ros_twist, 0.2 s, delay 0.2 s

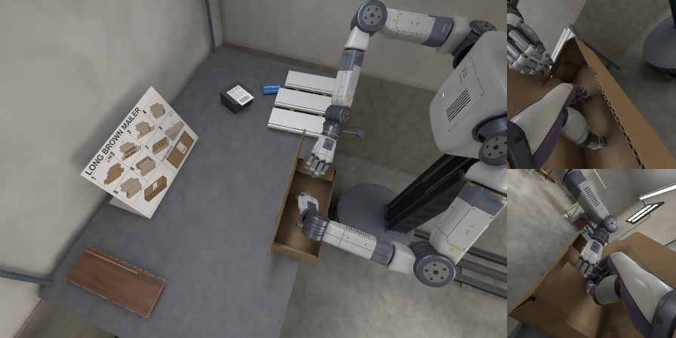R 477 161 117, 24 34 -91, 5 93 36, 0, tips 16 47 118, 21 58 123, 4 61 123, -12 63 122, -28 65 110. L 502 293 17, 26 -5 -96, 14 99 -2, 81, tips 14 2 124, 20 -94 125, 4 -94 125, -13 -95 121, -27 -94 107. Base. Camera 611 689 982, 10 -49 -86, -98 -19 0

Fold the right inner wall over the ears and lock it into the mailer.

right_twist: {linear: {x: 0.011, y: -0.049, z: -0.014}, angular: {x: -0.62, y: 0.06, z: -0.14}}
right_gripper: {position: 0.026}
right_thumb: {thumb_x: 0.000, thumb_y: -0.005, thumb_z: -0.002}
right_index: {index_x: -0.001, index_y: 0.016, index_z: -0.001}
right_middle: {middle_x: 0.000, middle_y: 0.005, middle_z: -0.002}
right_ring: {ring_x: 0.000, ring_y: 0.005, ring_z: 0.000}
right_little: {little_x: 0.000, little_y: 0.000, little_z: 0.000}
left_twist: {linear: {x: 0.000, y: 0.000, z: 0.000}, angular: {x: 0.00, y: 0.00, z: 0.00}}
left_gripper: {position: 0.079}
left_thumb: {thumb_x: 0.000, thumb_y: 0.000, thumb_z: 0.000}
left_index: {index_x: 0.000, index_y: 0.000, index_z: 0.000}
left_middle: {middle_x: 0.000, middle_y: 0.000, middle_z: 0.000}
left_ring: {ring_x: 0.000, ring_y: 0.000, ring_z: 0.000}
left_little: {little_x: 0.000, little_y: 0.000, little_z: 0.000}
cmd_vel: {linear: {x: 0.000, y: 0.000}, angular: {z: 0.00}}
